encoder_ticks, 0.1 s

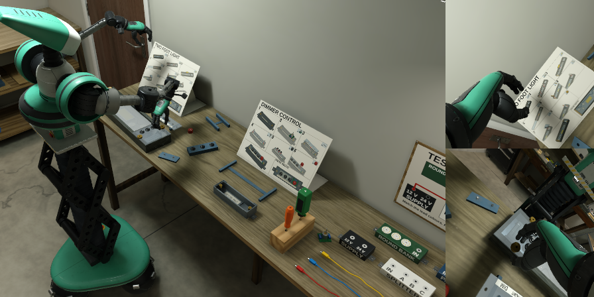R joints 68 4 -85 42 91 -107 -150, 444 -63 956, 0 1 -100, -99 -17 0, 37, tips 15 20 124, 23 73 125, 7 73 125, -10 40 66, -21 39 60. L joints 53 54 -32 98 55 -63 6, 603 284 1249, 35 2 -94, -88 34 -32, 40, tips 15 -19 124, 23 -74 125, 6 -74 126, -10 -40 66, -22 -39 60. Torso joints 428. Base. Camera -537 -1594 2232, 53 58 -62, 74 -67 2
2817,2091,1077,2522,3084,827,341,37,15,20,124,23,73,125,7,73,125,-10,40,66,-21,39,60,2645,2658,1682,3167,2676,1336,2119,40,15,-19,124,23,-74,125,6,-74,126,-10,-40,66,-22,-39,60,428,0,0,2048

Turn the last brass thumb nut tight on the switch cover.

2818,2087,1073,2518,3079,825,339,37,15,20,124,23,73,125,7,72,125,-10,40,65,-21,39,60,2645,2657,1682,3167,2676,1337,2119,40,15,-19,124,24,-74,126,6,-74,126,-10,-40,66,-21,-39,60,428,0,0,2048
